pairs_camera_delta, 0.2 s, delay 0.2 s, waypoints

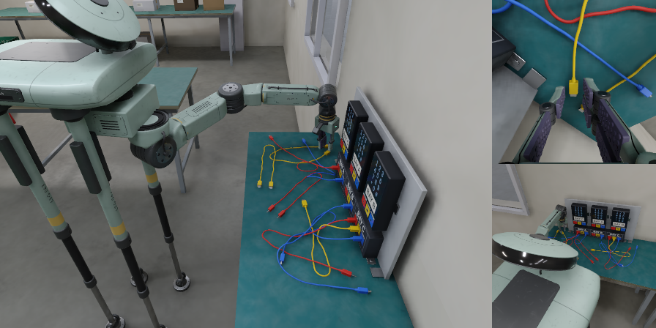R 345 -81 1316, 16 71 69, -70 -41 59, 26. Base. Camera 777, -2 -80 -59

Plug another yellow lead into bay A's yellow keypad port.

position x=+1 y=+16 z=+12 rotation rx=+0.2 ry=+0.2 rz=+0.0 | base forward=+0 left=+0 turn_left=+0.0
